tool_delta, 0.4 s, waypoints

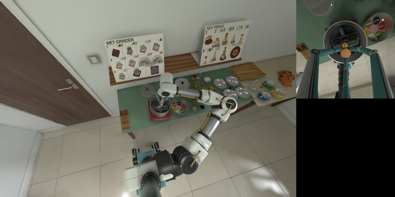R 111 765 397, 0 100 0, 78 0 -62, 32, tips 0 -22 198, 19 11 199, -20 12 199. Base. Camera 1012, 0 87 49, 100 0 0

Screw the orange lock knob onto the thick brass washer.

R506496507500500500485t500515496i481487493m520488493 B500500500
